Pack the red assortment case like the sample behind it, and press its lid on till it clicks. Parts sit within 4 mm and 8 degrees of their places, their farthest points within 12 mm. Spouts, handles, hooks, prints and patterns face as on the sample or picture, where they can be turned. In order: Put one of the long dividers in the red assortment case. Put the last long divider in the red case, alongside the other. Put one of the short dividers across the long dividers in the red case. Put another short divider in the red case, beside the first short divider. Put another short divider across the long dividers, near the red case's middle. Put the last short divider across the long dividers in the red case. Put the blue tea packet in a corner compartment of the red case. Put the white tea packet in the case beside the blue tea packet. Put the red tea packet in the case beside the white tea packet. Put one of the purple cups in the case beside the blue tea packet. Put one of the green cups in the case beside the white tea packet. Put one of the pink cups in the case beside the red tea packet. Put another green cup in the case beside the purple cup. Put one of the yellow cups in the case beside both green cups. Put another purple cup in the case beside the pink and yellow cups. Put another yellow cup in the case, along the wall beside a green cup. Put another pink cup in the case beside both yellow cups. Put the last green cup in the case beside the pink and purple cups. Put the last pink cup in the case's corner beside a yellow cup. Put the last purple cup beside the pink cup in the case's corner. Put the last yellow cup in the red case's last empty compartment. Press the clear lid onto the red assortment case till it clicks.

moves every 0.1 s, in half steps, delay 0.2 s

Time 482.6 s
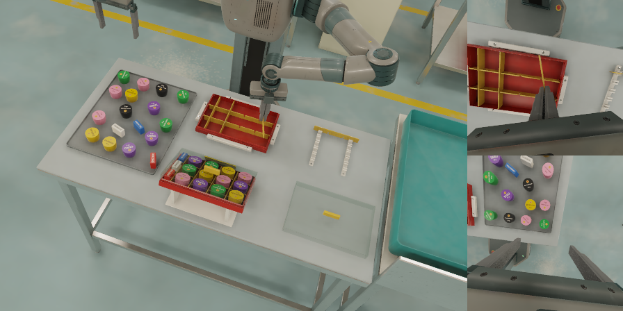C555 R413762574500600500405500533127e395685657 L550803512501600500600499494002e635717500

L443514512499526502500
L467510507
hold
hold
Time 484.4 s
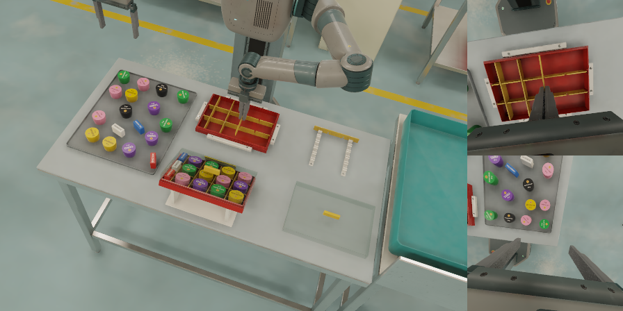C555 R413762574500600500405500533127e395685657 L535807515500600500595500469002e615720495

L502534501e492518497
L503540502
L503536502
L502526501
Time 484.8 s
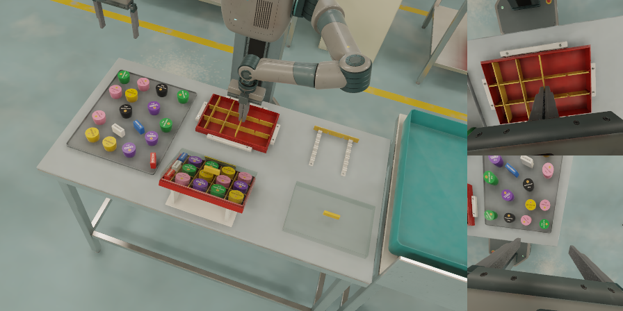C555 R413762574500600500405500533127e395685657 L535810515500600500595500469002e614721495

L503516500
hold
hold
hold
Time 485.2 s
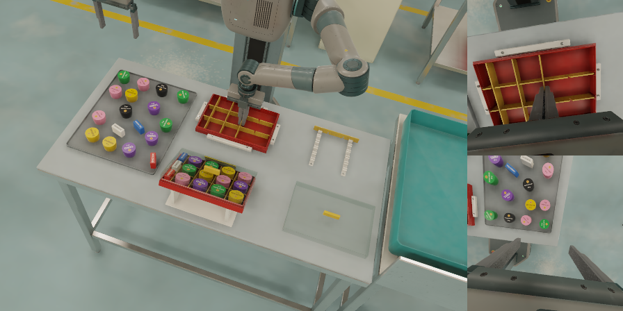C555 R413762574500600500405500533127e395685657 L535815515500600500595500469002e614724494

hold
L502502501500500500515
hold
hold
L502498501
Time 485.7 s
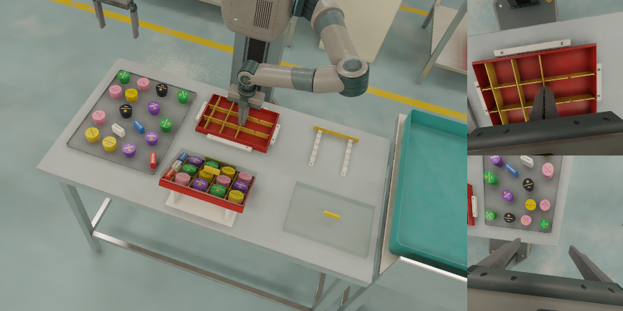C555 R413762574500600500405500533127e395685657 L535815515500600500595500469005e614725494

L502492501
L502484501
L504468501
L504448501500498500500
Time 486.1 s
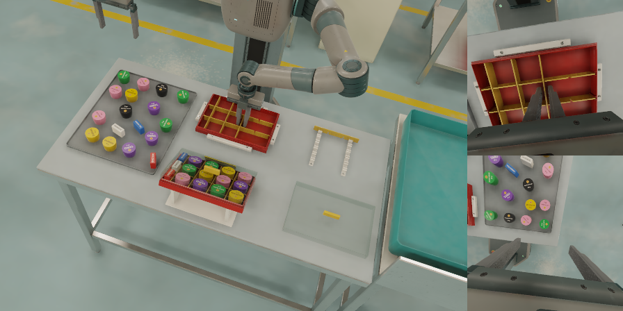C555 R413762574500600500405500533127e395685657 L535815515500600500595500469017e614725494

L516440499500490500500
L534446498500478500500
L568462497500462500500e573474516
L606478493500444500500e612486525
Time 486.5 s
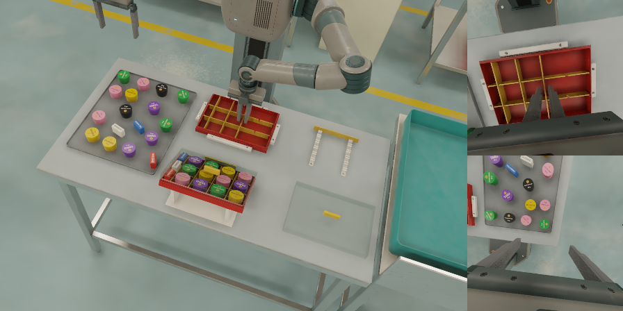C555 R413762574500600500405500533127e395685657 L535809515500600500596500471017e615721495

L641490490500430500500e651498540
L664498487500422500500e673508557
L674500487500418500500e680514575
L677500487500418500500e679522592
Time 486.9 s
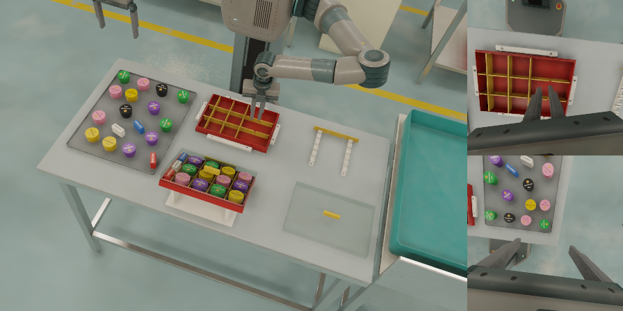C555 R413762574500600500405500533127e395685657 L550804513500600500600500499017e632718499

L677500487501418498500e677526608
L677500487501418498500e664534621
L675500488501418498500e654540634
L673502489501418498500e635540639
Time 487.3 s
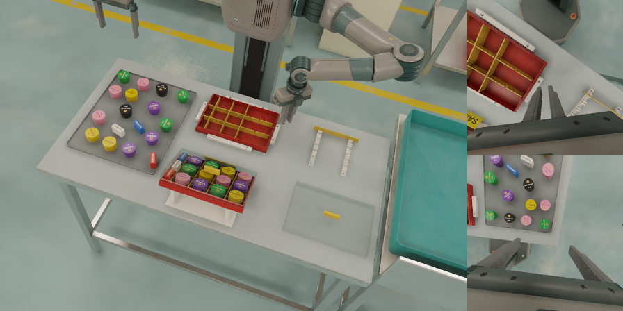C555 R414762574500600500405500533127e395685657 L579804511499600500589501545017e663721514

L664508490501422498500
L647514489500428497500
L620518491500442497500
L593520494500458497500
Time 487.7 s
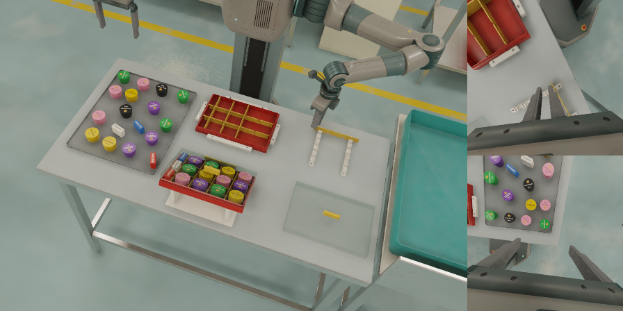C555 R414762574500600500405500533127e395685657 L608804509499600500558500581017e688728538

L562516495500474497500
L537510498
L518504499
hold
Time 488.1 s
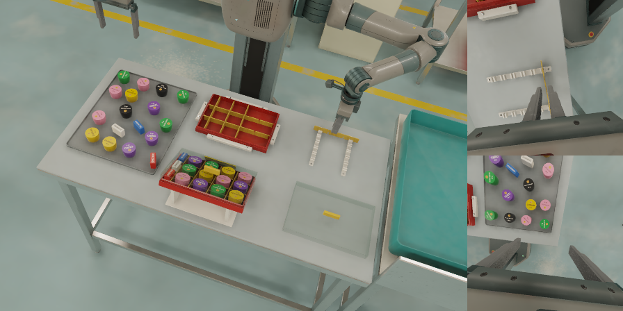C555 R414762574500600500405500533127e395685657 L626808507499600501533500594017e698734552

hold
hold
hold
hold
hold
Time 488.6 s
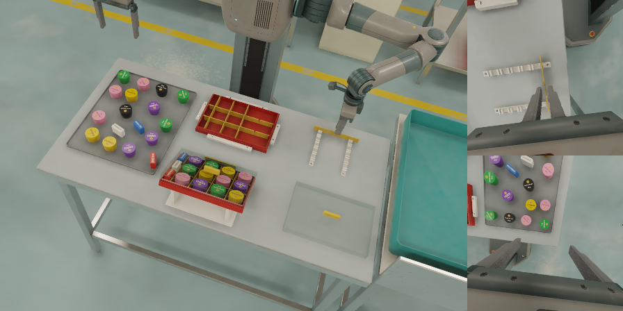C555 R414762574500600500405500533127e395685657 L628809507500600500531500595017e698734554

L498498503
hold
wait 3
L499506502
L499516502
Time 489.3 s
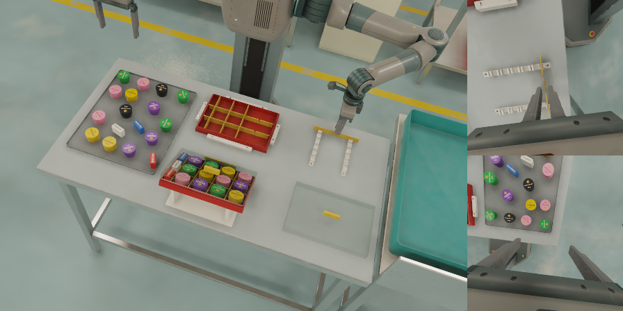C555 R414762574500600500405500533127e395685657 L628809507500600500531500595017e698734554

L499528502
L499534502
L500530503
L499520502
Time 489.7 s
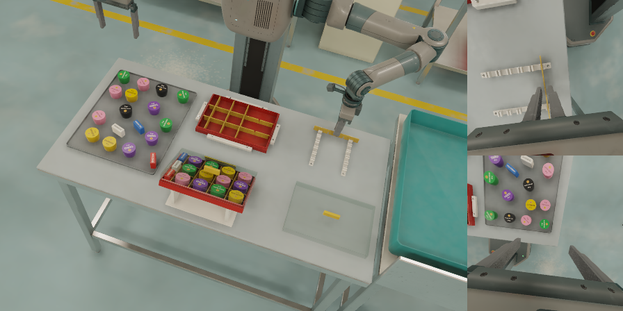C555 R414762574500600500405500533127e395685657 L627812507500600500531500595017e698735553

hold
hold
hold
hold
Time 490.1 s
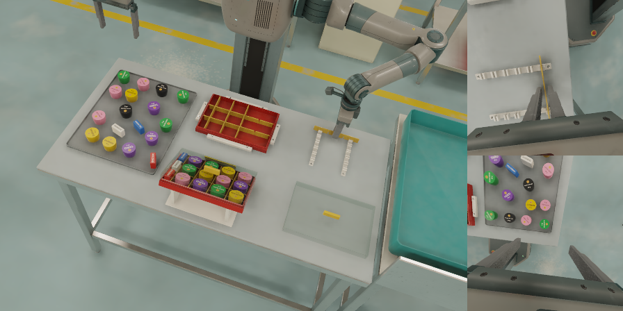C555 R414762574500600500405500533127e395685657 L627815507500600500531500595017e698735553

L500498503499502502483
hold
hold
L502498501500500500500
L502494501
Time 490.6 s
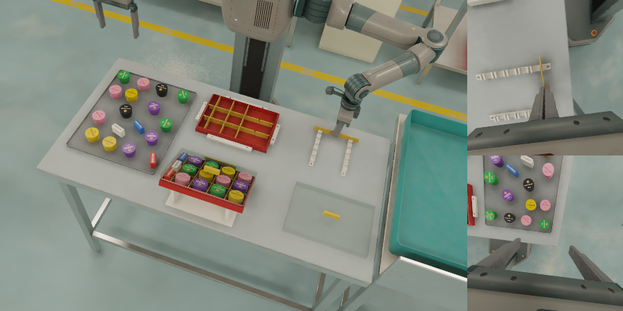C555 R414762574500600500405500533127e395685657 L627815507500600500532500595002e698735553

L502486501
L499468502
L499446502500498500500
L488436503500490500500
L468438503500474500500
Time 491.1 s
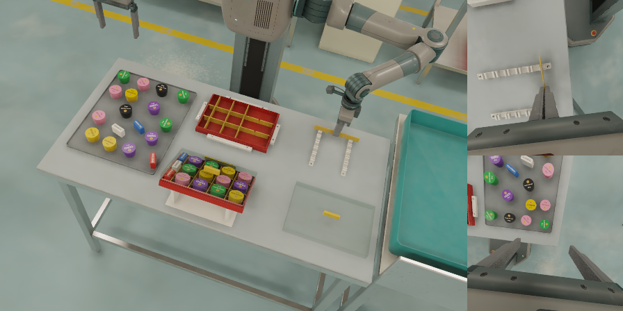C555 R414762574500600500405500533127e395685657 L627812507500600500532500595002e698735554

L436454504500454500500e465466443
L398474505500434500500e447460409
L370488506500420500500e423454383
L350496508500414500500e398450366
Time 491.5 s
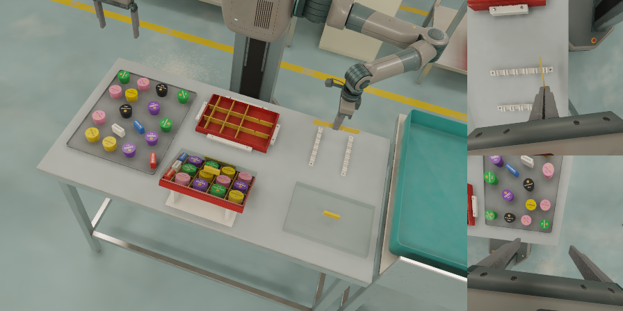C555 R414762574500600500405500533127e395685657 L623804507500600500519500598002e696732550

L343498508500412503500
L339498510500410503500
L336498510500408503500
L333500510499404502500e339466384
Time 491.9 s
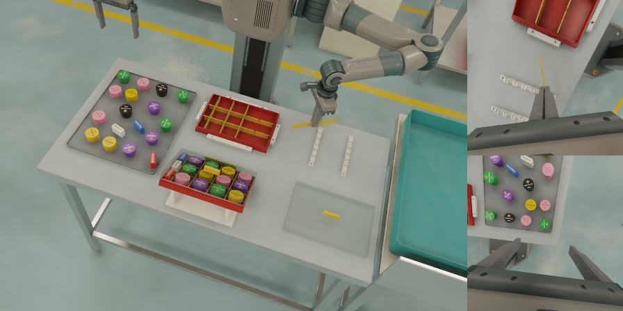C555 R414762574500600500405500533127e395685656 L599802508501600500472500596002e681724529

L334504509499404502500e334474398
L347510509499410502500e342482417
L368516507500420503500e364494438
L400518506500440503500
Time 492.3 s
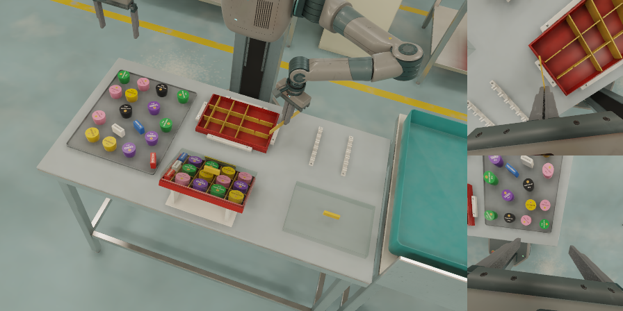C555 R414762574500600500405500533127e395685657 L572802509501600500426501568002e654718508

L429518504499460502500
L458512503
L478506503499490502500
L492502501
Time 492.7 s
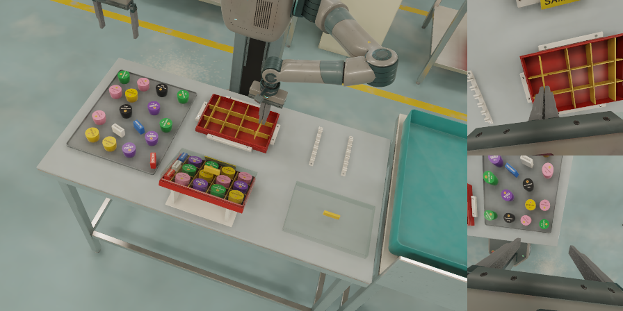C555 R413762574500600500405500533127e395685657 L552805510501600500406500535002e634717499

hold
hold
hold
hold
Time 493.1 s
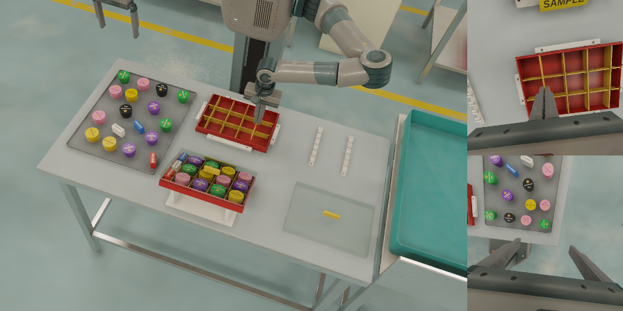C555 R413762574500600500405500533127e395685657 L549807510500600500405500531002e630718498

hold
L504498501
hold
L504500501
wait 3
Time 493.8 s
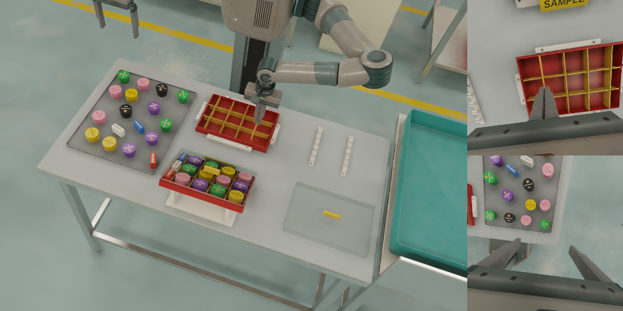C555 R413762574500600500405500533127e395685657 L549807510500600500405500531002e631718498

hold
L502502501
L502510501
L503524500
L503536500
L502540501
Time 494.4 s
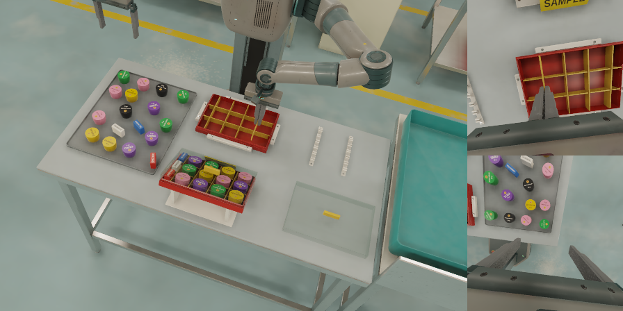C555 R413762574500600500405500533127e395685657 L549807510500600500405500531002e631719498

L502536501
L502526501
L502516501
hold
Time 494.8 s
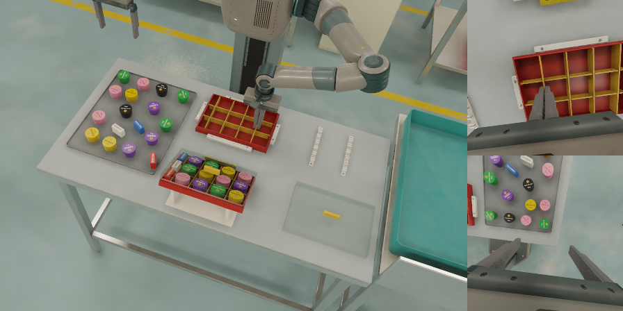C555 R413762574500600500405500533127e395685657 L549813510500600500405500531002e630723498

hold
hold
L502500501499500502515
hold
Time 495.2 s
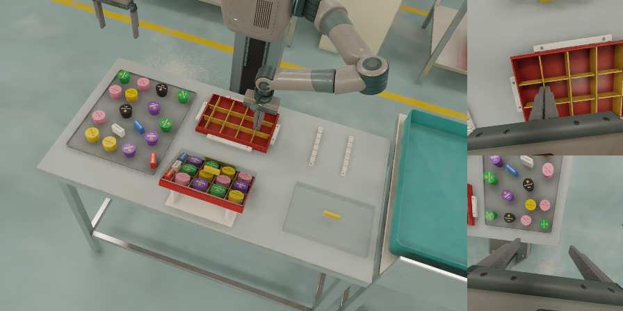C555 R413762574500600500405500533127e395685657 L549815510500600500405500531002e630724497

hold
L504498501500500500500
hold
L502492501
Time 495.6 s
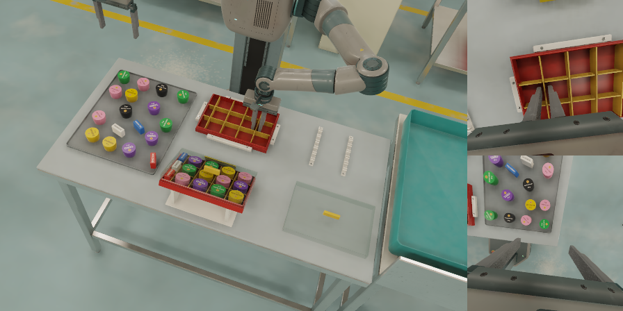C555 R413762574500600500405500533127e395685657 L549816510500600500405500531017e630724497

L502480501
L502454501e499468504
L507430498
L518412486
L536410472
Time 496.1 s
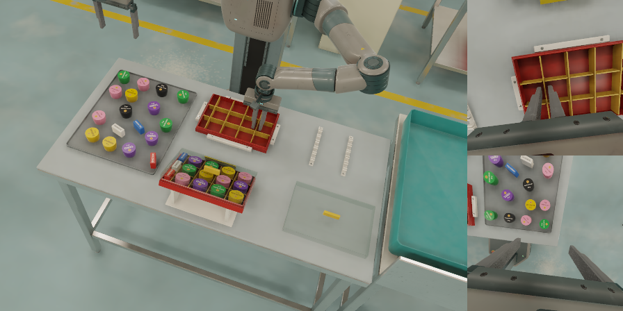C555 R413762574500600500405500533127e395685657 L549813510500600500405500531017e630722498

L566426447
L594448424
L614472404e607504547
L627488393e605512550
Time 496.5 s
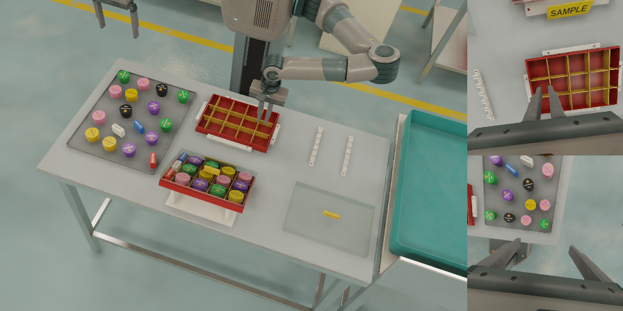C555 R413762574500600500405500533127e395685657 L554799505500600500405500531017e638715501

L633496390e593518549
L633498390e579518545
L631498392
L627500393
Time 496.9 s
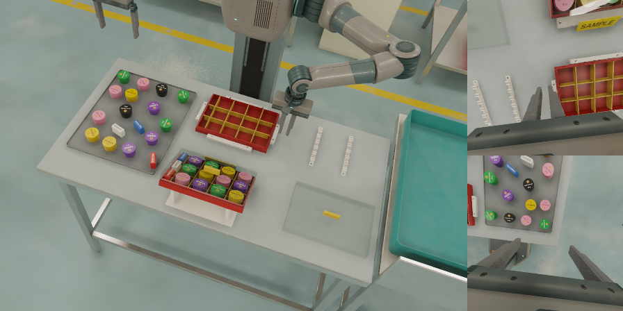C555 R414762574500600500405500533127e395685657 L574795488499600500405499531017e656716510

L617500403
L603500415
L578498434
L558498451
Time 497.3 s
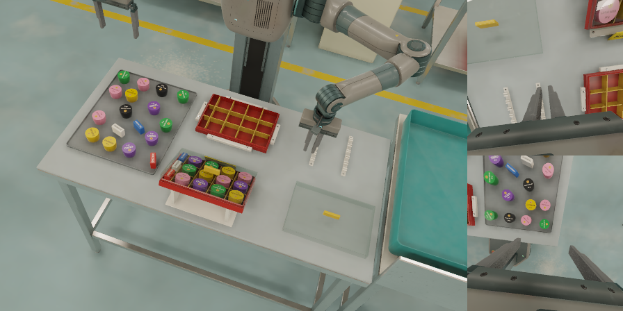C555 R414762574500600500405500533127e395685657 L595795470499600501405499531017e667720516

L535498471
L519498485
L509498495
hold
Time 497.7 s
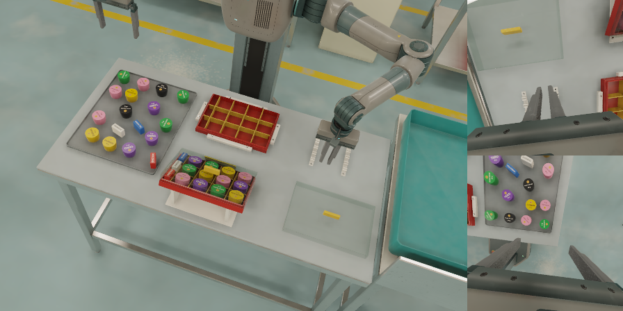C555 R414762574500600500405500533127e395685657 L607795460499600500405499531017e669721518

hold
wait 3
L499498502
L498498503
hold
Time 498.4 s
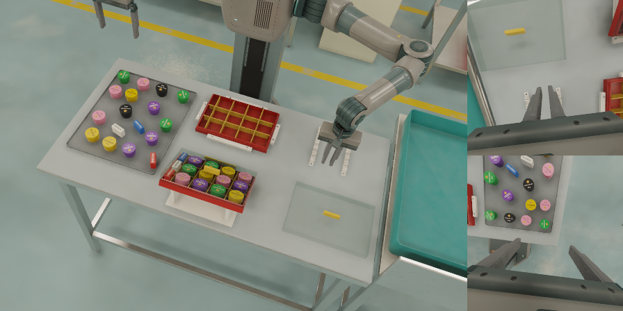C555 R414762574500600500405500533127e395685657 L608795459500600500405500531017e669721518

hold
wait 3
R498498503500502500500
R492500504498504499500
R488500506497508500500
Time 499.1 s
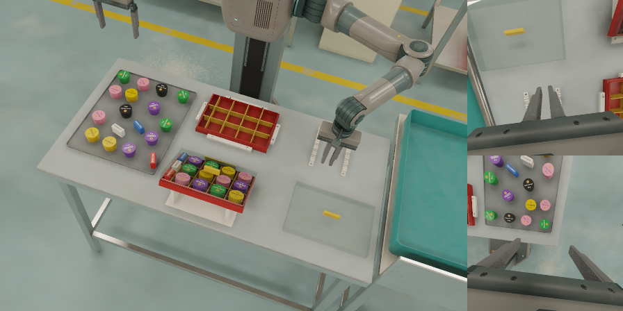C555 R414762574500600500405500533127e395685657 L607795460500600500405500531017e669721518

R482500507496510499500
R478500509496512499500
R474502510494514498500e493522522
R470506512494516498500e493526525
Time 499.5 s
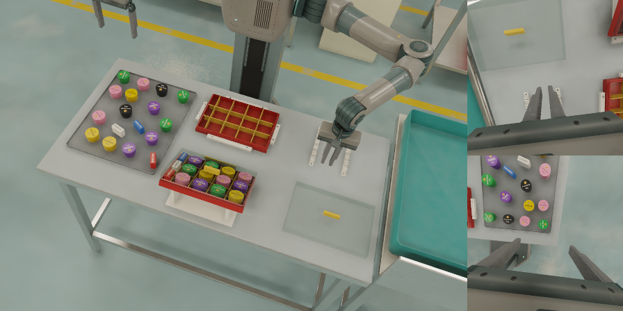C555 R412762575500600499407501536127e394687659 L607795460500600500405500531017e669721518

R469508511492518497500e492532530
R466510512492520497500e491538528
R463512512494522495500e488544529
R461516511492524494500e488550529
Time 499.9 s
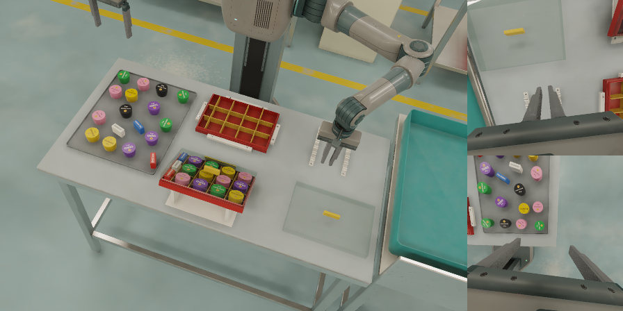C555 R407763576502600495410504544127e393692664 L607795460500600500405500531017e669721518

R463522509492524494500e488556526
R464526508492524494500e487562523
R466528504493524492500e485566519
R470532500493524490500e485570513
